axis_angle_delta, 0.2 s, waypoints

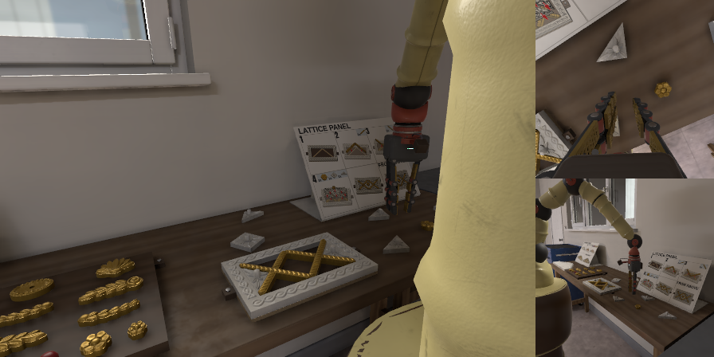R 490 -295 877, 0 2 -100, -36 -93 -2, 28. Base. Camera -51 256 1160, 91 -32 -27, -35 -94 -5

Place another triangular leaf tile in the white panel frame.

position: 1.2 -5.3 -0.1; rotation: -0.18 -0.05 -0.98 5.6
base: 0.0 0.0 0.0
